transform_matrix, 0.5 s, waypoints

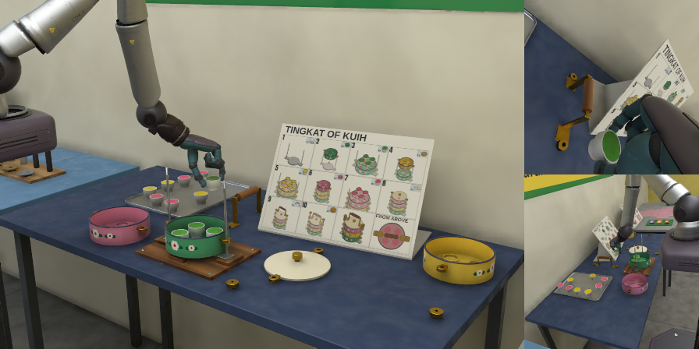R 500 -233 146, 2 -31 -95, 91 -38 14, 24, tips 16 20 124, 15 72 125, 6 45 62, -10 43 56, -22 42 51. Base. Camera -697 -1315 659, 76 58 -30, 60 -80 -1
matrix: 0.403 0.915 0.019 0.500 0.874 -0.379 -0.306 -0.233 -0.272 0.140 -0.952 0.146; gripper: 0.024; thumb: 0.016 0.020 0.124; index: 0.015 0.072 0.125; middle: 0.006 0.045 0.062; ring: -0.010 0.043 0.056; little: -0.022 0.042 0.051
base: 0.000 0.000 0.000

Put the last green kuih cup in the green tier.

matrix: 0.654 0.752 -0.081 0.361 0.705 -0.645 -0.295 -0.315 -0.274 0.136 -0.952 0.151; gripper: 0.008; thumb: 0.016 0.032 0.122; index: 0.016 0.061 0.123; middle: 0.006 0.044 0.063; little: -0.021 0.041 0.052
